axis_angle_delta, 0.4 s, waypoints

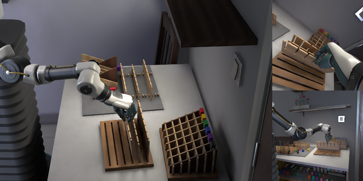R 631 -379 131, 14 5 -99, 98 14 15, 0, tips 15 40 124, 23 54 125, 6 55 126, -10 43 56, -22 42 51. Base. Camera 725 -1686 1067, -3 85 -53, 100 3 -1

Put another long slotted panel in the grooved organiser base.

position: -0.1 0.0 -1.8; rotation: -0.47 -0.86 -0.21 0.2; thumb: 0.1 1.7 -0.6; index: -0.2 -0.7 -0.3; middle: 0.0 -0.9 -0.4; ring: 0.0 0.0 0.0; little: 0.1 -0.1 0.1
base: 0.0 0.0 0.0
